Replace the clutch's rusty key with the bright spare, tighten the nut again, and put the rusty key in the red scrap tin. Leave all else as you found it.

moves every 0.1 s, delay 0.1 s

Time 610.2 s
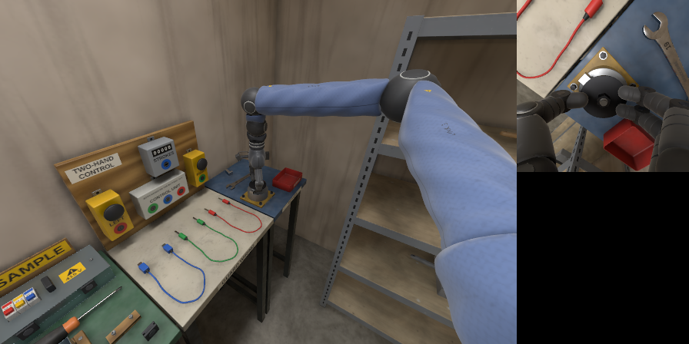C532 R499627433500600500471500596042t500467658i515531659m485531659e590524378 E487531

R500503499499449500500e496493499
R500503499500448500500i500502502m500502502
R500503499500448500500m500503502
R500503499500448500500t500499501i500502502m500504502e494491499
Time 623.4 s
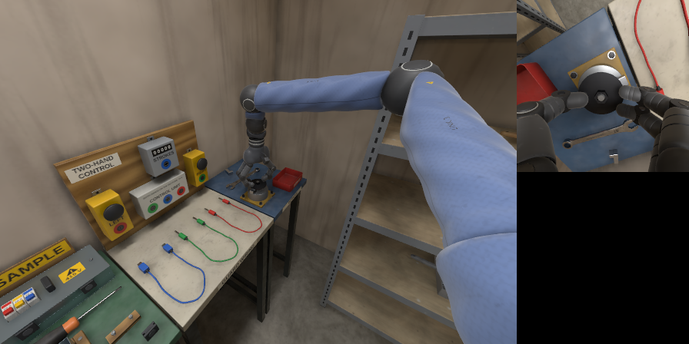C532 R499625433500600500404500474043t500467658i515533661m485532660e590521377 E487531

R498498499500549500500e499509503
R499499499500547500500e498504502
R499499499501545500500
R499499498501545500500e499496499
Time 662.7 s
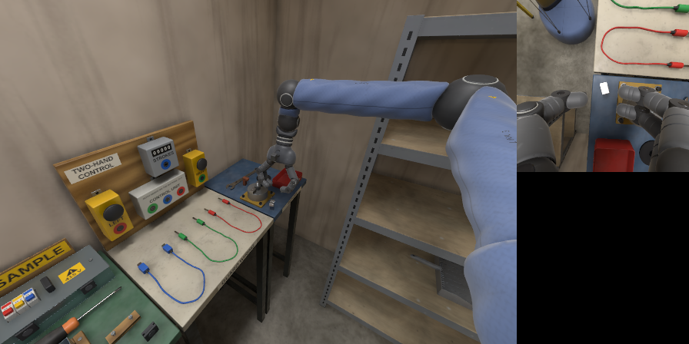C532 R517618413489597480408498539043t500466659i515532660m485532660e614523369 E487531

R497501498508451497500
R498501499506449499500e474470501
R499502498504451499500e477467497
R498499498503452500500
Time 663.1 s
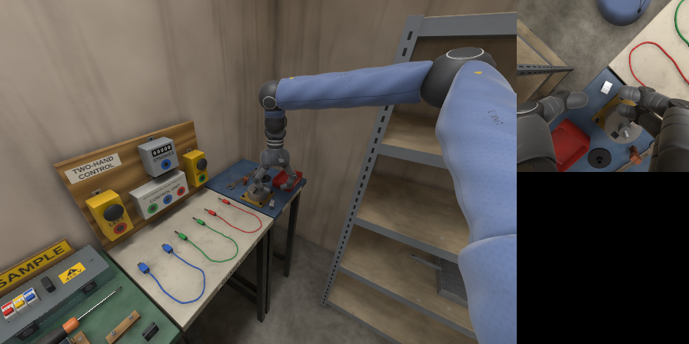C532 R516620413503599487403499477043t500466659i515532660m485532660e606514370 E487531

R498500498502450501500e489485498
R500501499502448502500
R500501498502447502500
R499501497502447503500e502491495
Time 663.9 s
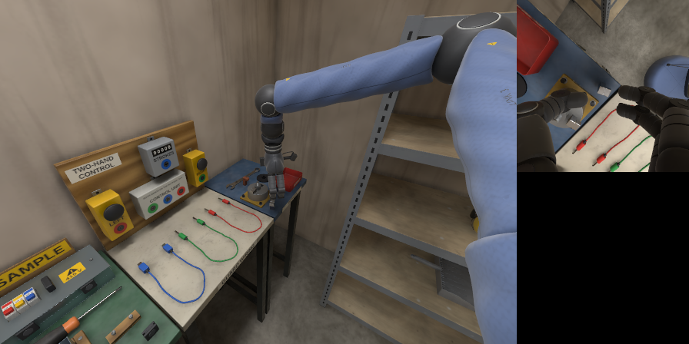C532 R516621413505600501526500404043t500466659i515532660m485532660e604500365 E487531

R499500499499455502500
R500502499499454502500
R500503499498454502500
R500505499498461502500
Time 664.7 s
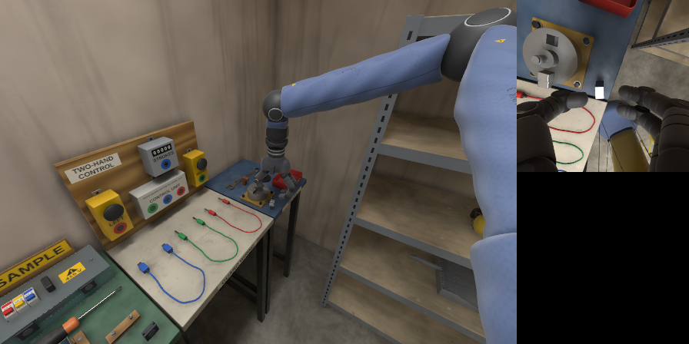C532 R517626413500600500595500467043t500466659i515532660m485532660e606500364 E487531

hold
hold
hold
R499501498500499500500t500506500i500495500m500495500
R498504498500498500500
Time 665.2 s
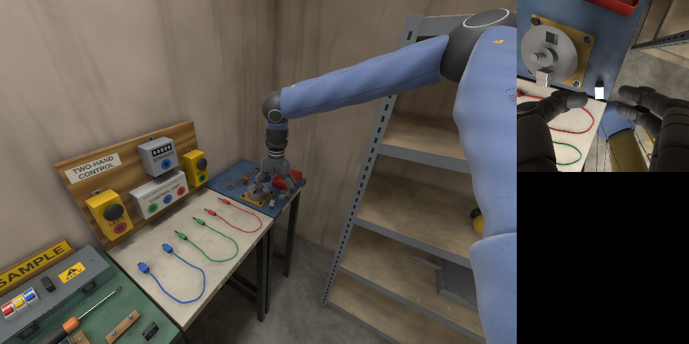C532 R516626413500600500595500468043t500466659i515532660m485532660e606500364 E487531

R496508497500497500500i500495500m500495500
R495511496500497500500t500503500i500495500m500495500
R496514496500498500500t500502500i500495500m500495500
R498515497500498500500t500502500i500495500m500495500
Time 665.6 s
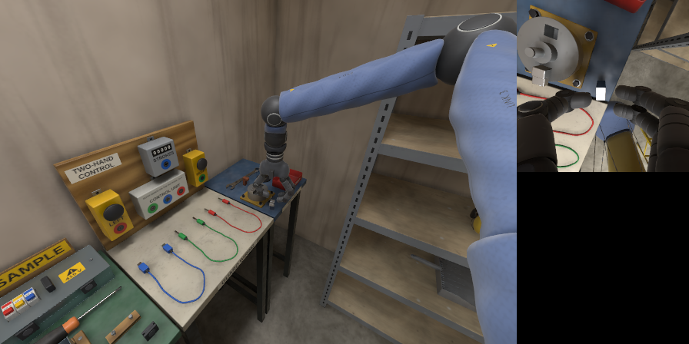C532 R515630412500600500596500472031t500472659i515526660m485526660e604503366 E487531

R499512498t500503500i500495500m500495500
R499509499t500503500i500495500m500495500e505516505
R499505499t500504500i500495500m500495500e507518505
R500503498t500504500i500495500m500495500e507516504
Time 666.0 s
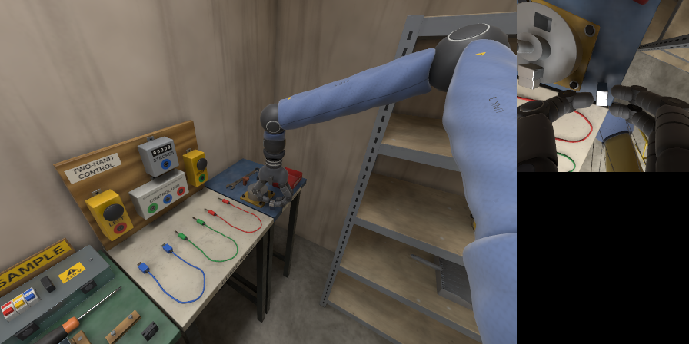C532 R515636412500600500596500473022t500475659i515520660m485520660e605508368 E487531

R499500499t500504500i500495500m500495500
Rt500504500i500495500m500495500
Rt500500499i500499499m500499499
Rt500507495i500494496m500494496
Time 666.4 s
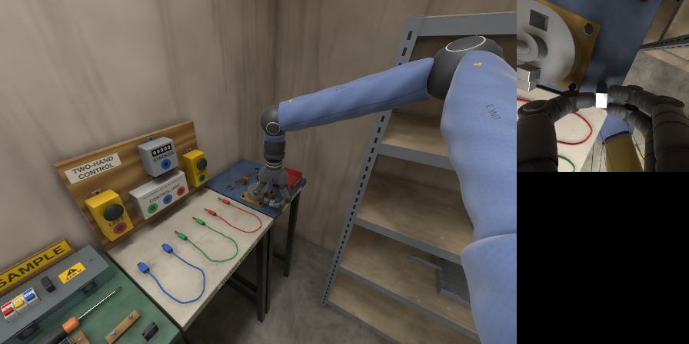C532 R515636412500600500596500473015t500479660i515515661m485516661e606510368 E487531

Rt500514491i500489493m500489493
Rt500519488i500485491m500485491
Rt500518490
Rt500518490i500484492m500484492
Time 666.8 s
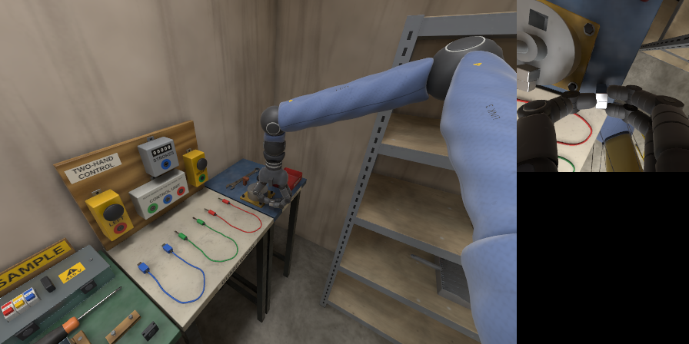C532 R515637412500600500596500473012t500480657i515515659m485515659e606510368 E487531

R499496498
R499492498500501500500
R499486499500505500500
R500480499500511500500
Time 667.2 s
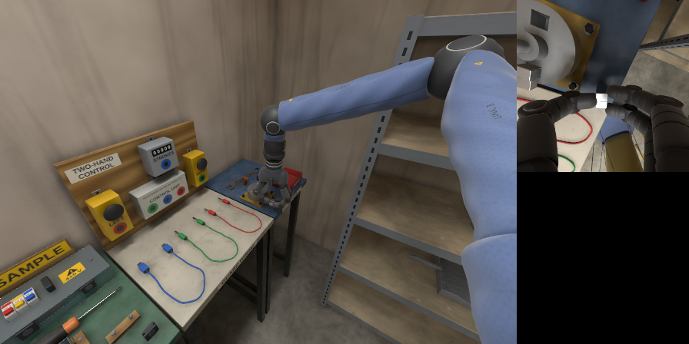C532 R515635411500600500596500472011t500481658i515514659m485515659e606509368 E487531

R499474500500521500500e504492495
R499470501500531500500e501486494
R498472505500541500500e499490496
R497478508500547500500e498500501
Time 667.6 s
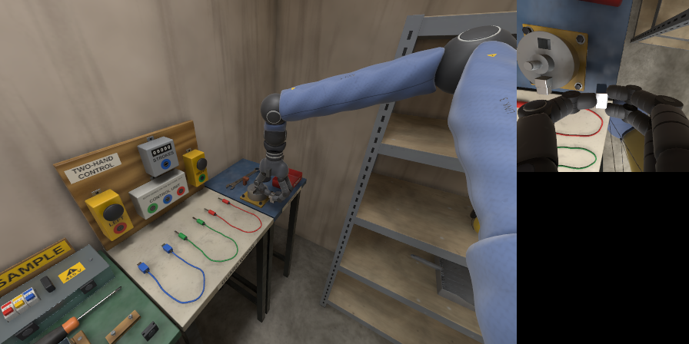C532 R515625412500600500580500440011t500481658i515514660m485514659e607504365 E487531

R496487514500551500500e496508505
R496493518500552500500e493511508
R495497520500553499500e491513509
R494498520501554499500e490515510
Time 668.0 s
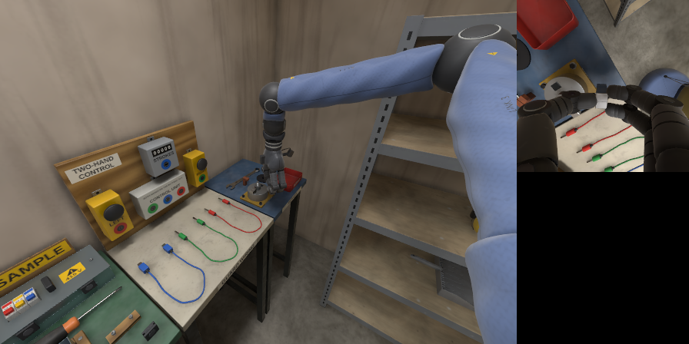C532 R513620419499600500517500401011t500481658i515514660m485514659e605507368 E487531

R494498520501555499500e490515510
R495499521501555500500e489515510
R495499522501555500500e489514509
R495499521501555500500e488516510
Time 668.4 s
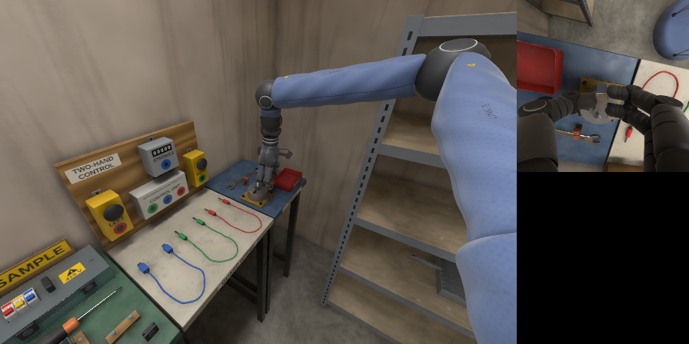C532 R511620428500600500440500420011t500481658i515514660m485514659e600512371 E487531

R494498521501555500500e487516510
R495499521500555500500e486514509
R495499520500553500500e484507507
R495499519501550499500e482496504
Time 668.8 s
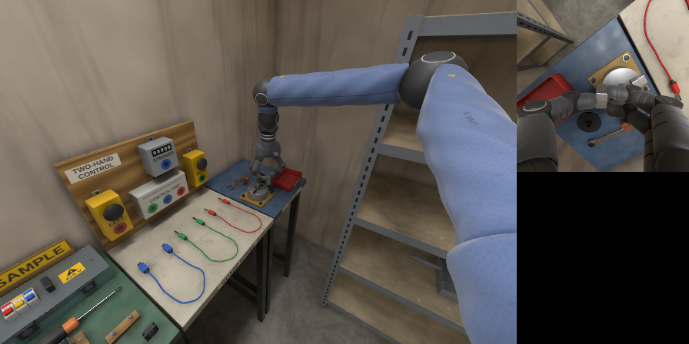C532 R509620438499600499401499488011t500481658i515514660m485514659e595517375 E487531

R495500516501543499500e479488502
R496502513501536500500e480482499
R498503509501526500500e485487499
R499502505501516500500e492497501
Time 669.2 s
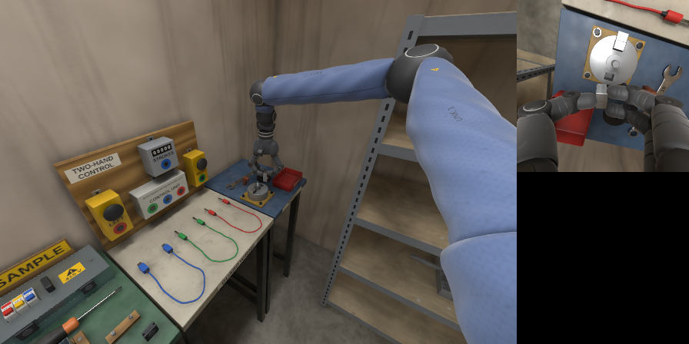C532 R508622445500600500411500546011t500481658i515514660m485514659e587510374 E487531

R500502502501507500500
R500500500
hold
hold
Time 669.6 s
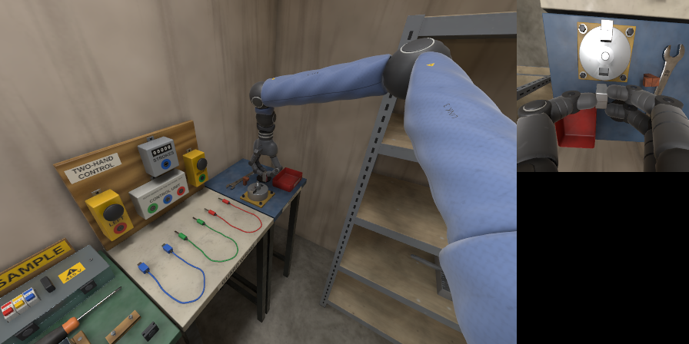C532 R508623446500600500416500554011t500481658i515514660m485514659e587510374 E487531

hold
hold
hold
R497498497500501501500
R496498495
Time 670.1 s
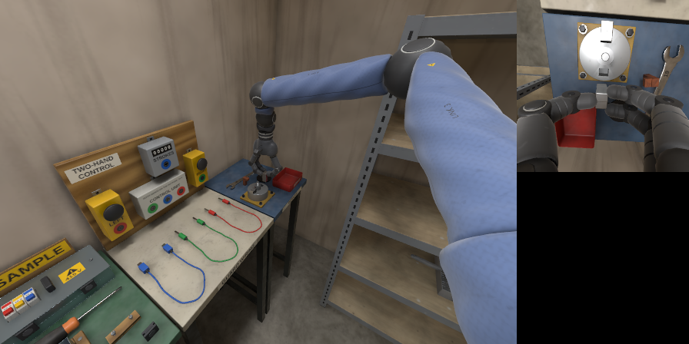C532 R508623446500600500416500554011t500481658i515514660m485514659e587510374 E487531

R496499494500501501500
R496499493500501501500
R496499494
R496499494
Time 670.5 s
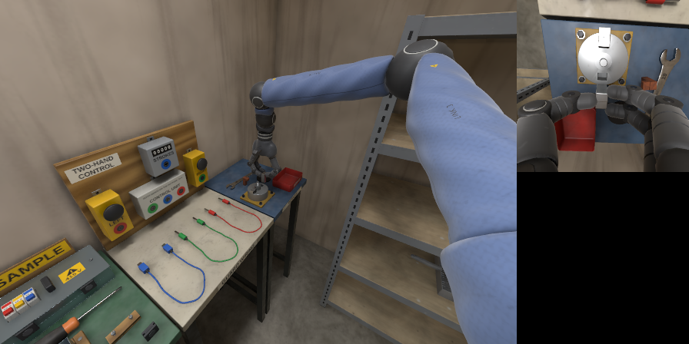C532 R506623444498600500417498556011t500481658i515514660m485514659e588511374 E487531

R496499494
R496499494
R496499494
R496499494
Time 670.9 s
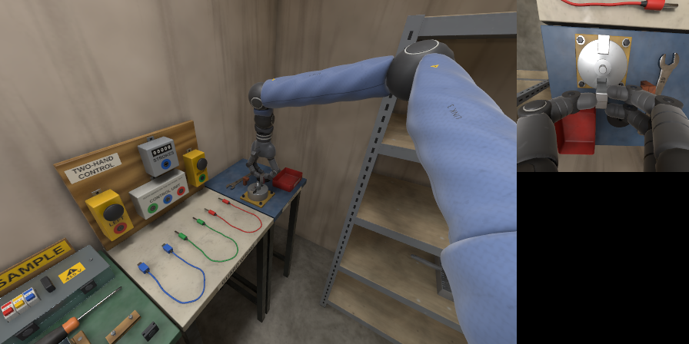C532 R505623442498600500417498556011t500481658i515514660m485514659e589511374 E487531

R497500496
R498502498
R499503498
R499504498
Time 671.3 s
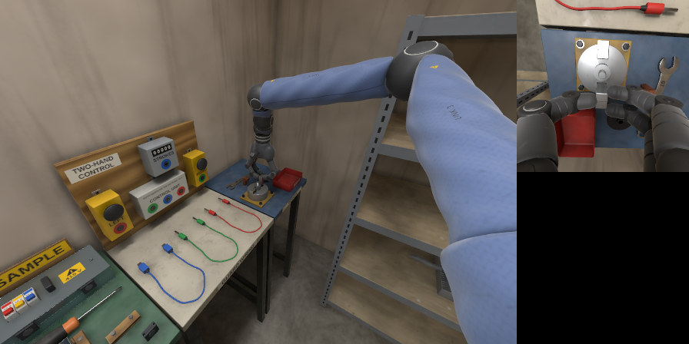C532 R504625441498600500417498556011t500481658i515514660m485514659e588512375 E487531

R499504499t500518490i500483491
R499504499
R500504499
R500504499
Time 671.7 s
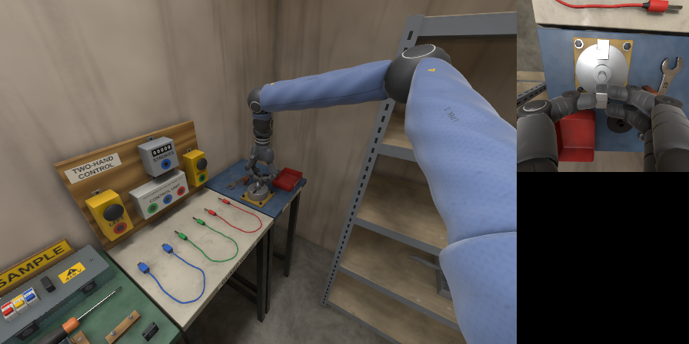C532 R504627441498600500417498556011t500480658i515514660m485514659e588513375 E487531

R499503499
R499503499
R499504499
R499504499e498504502
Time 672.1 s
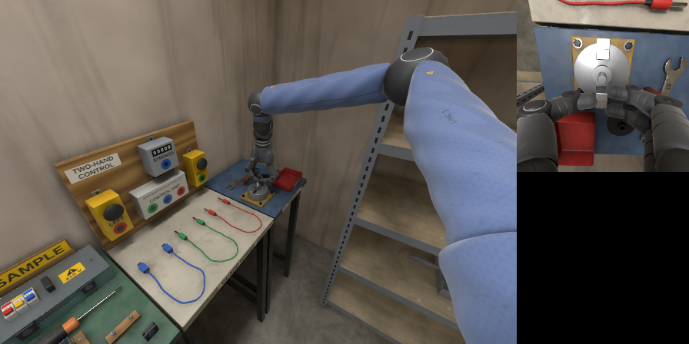C532 R504630441498600500417498556011t500480658i515514660m485514659e589515376 E487531

R499504498e498502501
R499504498
R499505499
R500504499
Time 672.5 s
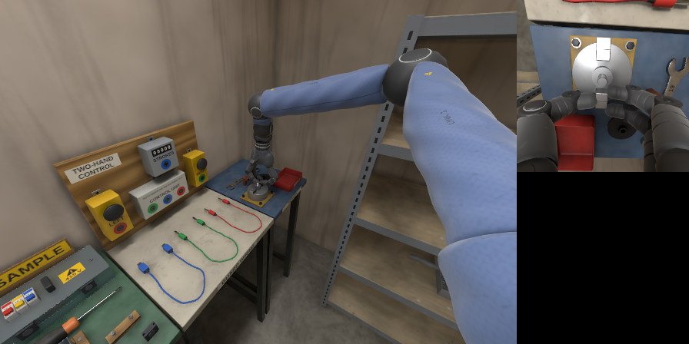C532 R504632441498600500417498556011t500480658i515514660m485514659e588515376 E487531

R500506499
hold
R499498499
hold
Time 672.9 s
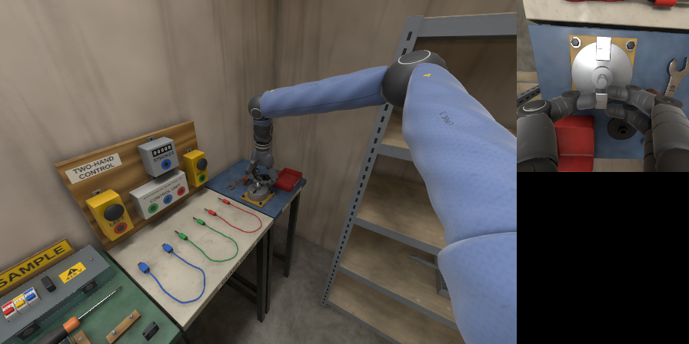C532 R504632441498600500417498556011t500480658i515514659m485514659e588516376 E487531

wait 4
R499500499t500513494i500488494m500489495
Rt500504498i500496498m500496498
Rt500499500i500501500m500501500
R500501499t500498500i500502500m500502500
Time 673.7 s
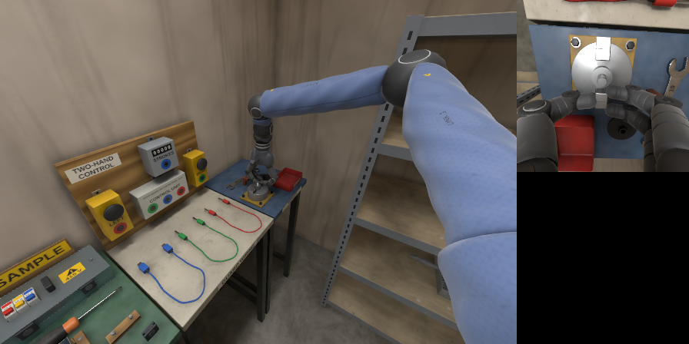C532 R504632441498600500417498556013t500479658i515514660m485515660e588515376 E487531

Rt500497500i500503500m500503500
R500500498t500496500i500505500m500505500
R499496498t500488501i500516500m500515500
R499491499t500490501i500514500m500513500
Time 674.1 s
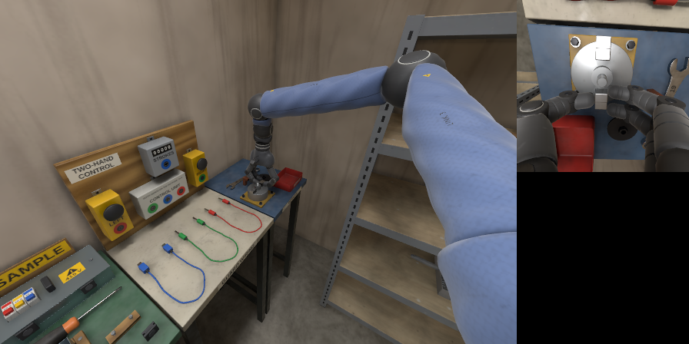C532 R504632441498600500417498556021t500475658i515518660m485519660e588515376 E487531

R499485500500498499500t500494500i500510500
R499481501500494499500
R499478504500484499500
R500478508500474499500t500501500e484479496
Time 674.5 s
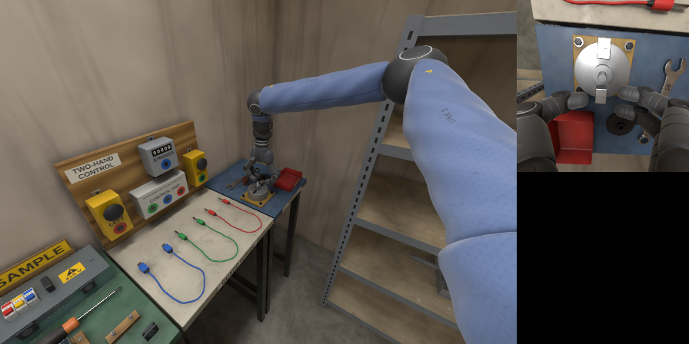C532 R504627442499600500413499550041t500467658i515531660m485530660e587511375 E487531

R501481513500465499500e478475495
R501485517500458499500e477481497
R501491520500455500500e477488499
R502496521500454500500e477491500
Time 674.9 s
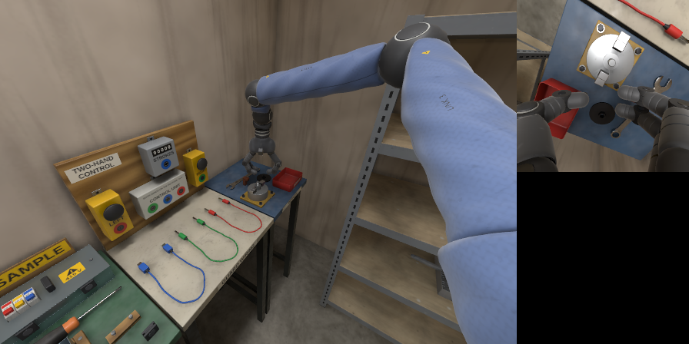C532 R504620448500600500400500498040t500468658i515531660m485530660e578502373 E487531

R502499522501453500500e476493501
R501499522501453500500e474494501
R502499521500452500500e472496501
R501500522500451500500e471498501
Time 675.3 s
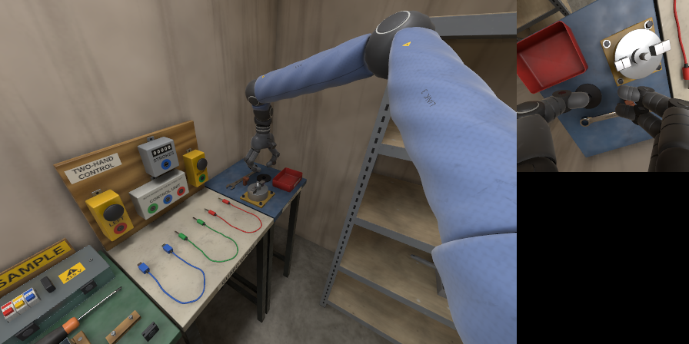C532 R505620458500600499424499435040t500468658i515531660m485530660e568498372 E487531

R501502523501452500500
R501507520501458500500e481512506
R501512515501466500500e493525511
R501518509501478500500e500530513
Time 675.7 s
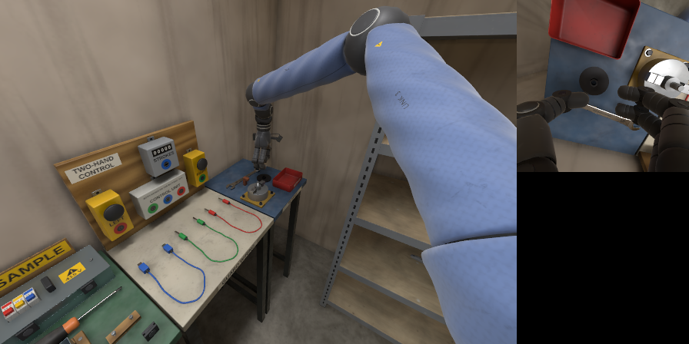C532 R506623467500600499480499402040t500468658i515531660m485530660e560501374 E487531

R501520504501488500500e502528512
R500517500501495500500e503523509
R499510499e502519507
R499504498e499513505
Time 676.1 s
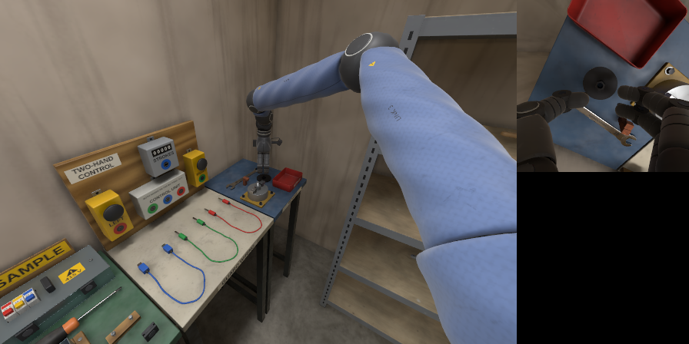C532 R506631469500600500497500400040t500468658i515531660m485530660e562509377 E487531

Re498508503
R499499498500500500500
hold
R499499499t500504500i500497500m500497500
R499500500500504500500t500505500i500495500m500495500e498513505
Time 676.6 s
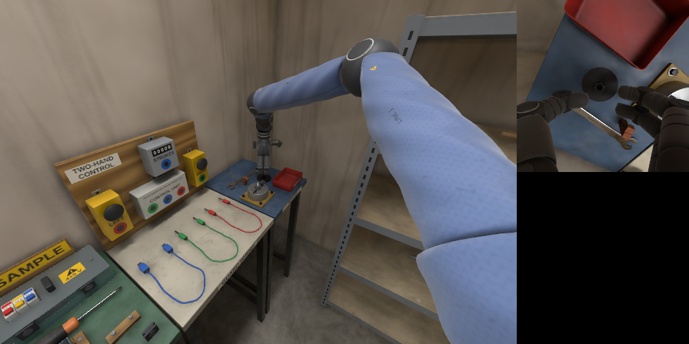C532 R506632469500600500496500400040t500468658i515531660m485530660e563510377 E487531

R500503501500508500500e501521507
R501508502500512500500t500503500i500495500m500496500e502528509
R502512502500514499500t500502500i500495500m500496500e502531509
R502515502500513499500t500502500i500495500m500496500
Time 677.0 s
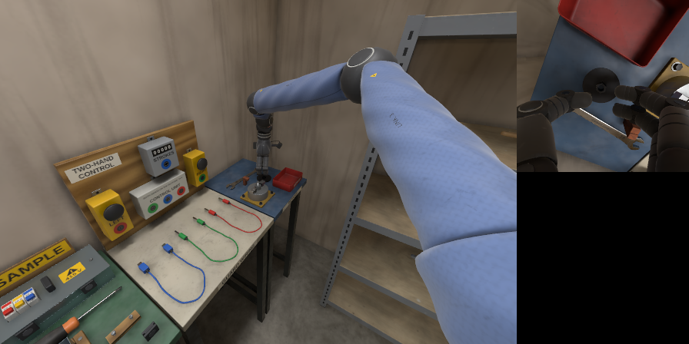C532 R507634470500600500483500401030t500473658i515525660m485525660e565518380 E487531

R501516501500511500500t500503500i500495500m500496500
R499513500t500503500i500495500m500496500
R499511498500502500500t500504500i500495500m500496500
R499507499t500504500i500495500m500496500
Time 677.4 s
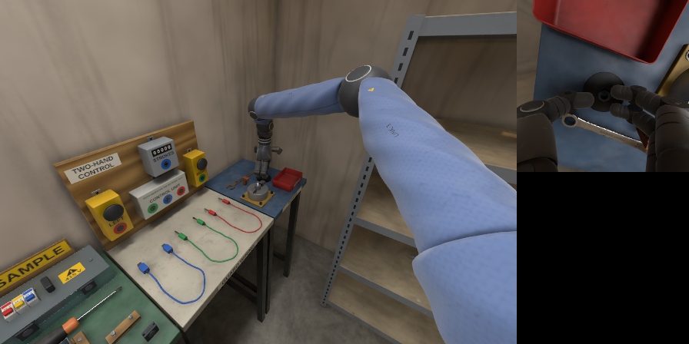C532 R507641471500600499471499404021t500476659i515519660m485521660e565524382 E487531

R499504499t500504500i500495500m500496500
Rt500504500i500495500m500496500
Rt500504500i500495501m500496501
Rt500504500i500495500m500496500
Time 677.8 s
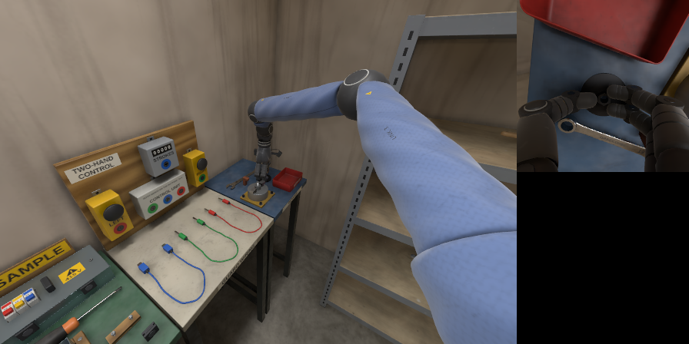C532 R507643471500600499471499404012t500481659i515514660m485516660e565525382 E487531

Rt500499500i500495500m500495501
Ri500494499m500495500
Rm500495500
Rt500502499i500499499m500498499
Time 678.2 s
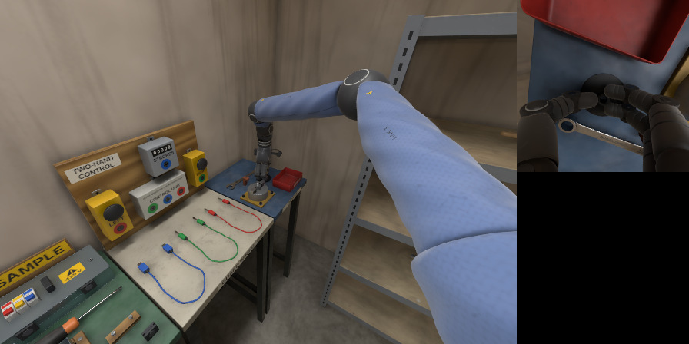C532 R507643471500600499471499404008t500480659i515510661m485511661e565525382 E487531

Rt500508496i500495497m500496497
Rt500515492i500490493m500491494
Rt500517491i500487492m500488493
R500496498t500513493i500489493m500490494
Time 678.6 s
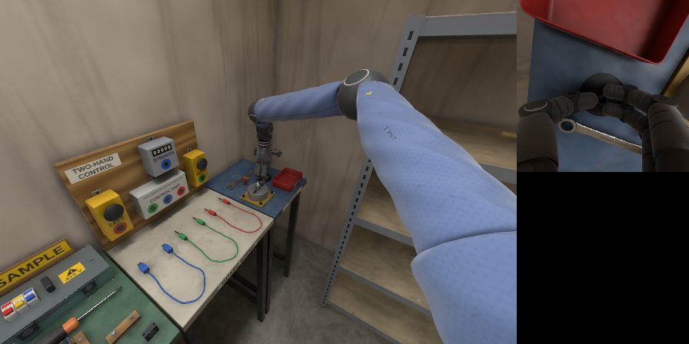C532 R507643471500600499471499404006t500482658i515510661m485511660e565525382 E487531

R500493498
R499487499501497500500t500512494
R499481499501491500500
R499472499500481500500i500488492m500489493
